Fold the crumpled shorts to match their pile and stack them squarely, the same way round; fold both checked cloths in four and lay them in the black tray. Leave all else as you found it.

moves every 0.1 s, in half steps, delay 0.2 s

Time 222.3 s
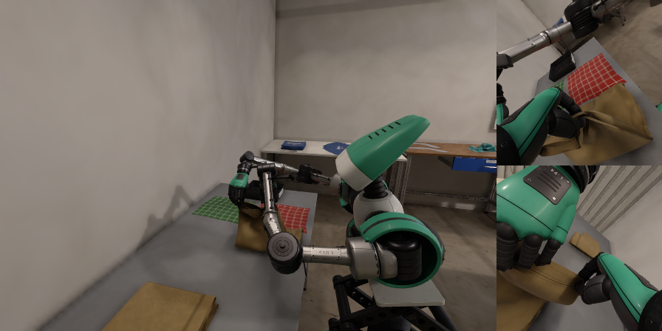C517 R486618507496599487469486406000t514545621i516559626m504558625r488552622l472554609e568601553 L518618499501600499483499402000t516458623i517442626m505445625r487451622l472449609e518609402

hold
L500498500500500500500
hold
hold
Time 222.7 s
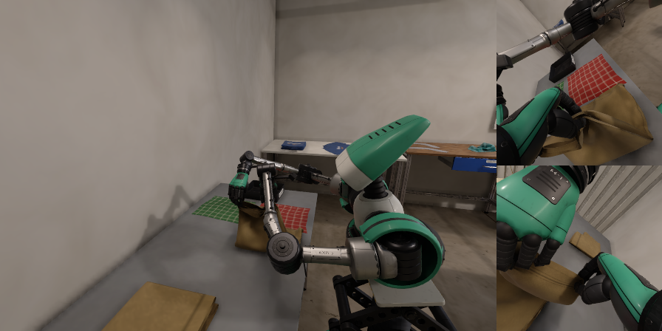C517 R486618506496599487469487406000t514545621i516559626m504558625r488552622l472554609e568601553 L518618499501600500482500402000t516458623i516442626m504445625r487451622l472449609e518609403

R500498496 L500500496 B500499500
R498500494 L498500494 B499498500
R497500493 L497498493 B499496500
R496500491 L496498491 B499495500
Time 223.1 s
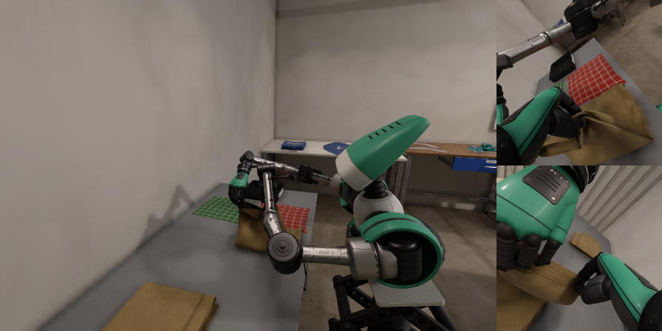C517 R486618506496599487469487406000t514545621i516559626m504558625r488552622l472554609e568601553 L518618498500600500482500402000t516458623i516442626m504445625r487451622l472449609e518609403

R497498488 L497498488 B499493500
R494498485e497494497 L494500485 B498492500
R493498483 L493498483 B498491500
R493498481 L493498481 B498490500
